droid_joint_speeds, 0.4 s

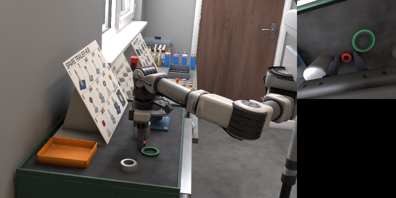R joints -68 96 84 109 82 94 138, 698 104 14, 0 0 -100, 0 100 0, 42. Torso joints 647. Base. Camera 582 1265 567, 8 -94 -33, -99 -11 7

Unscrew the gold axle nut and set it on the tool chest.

[0.02, 0.10, -0.13, -0.05, -0.14, 0.10, 0.00, 0.59, 0.000, 0.000, 0.000, 0.000]
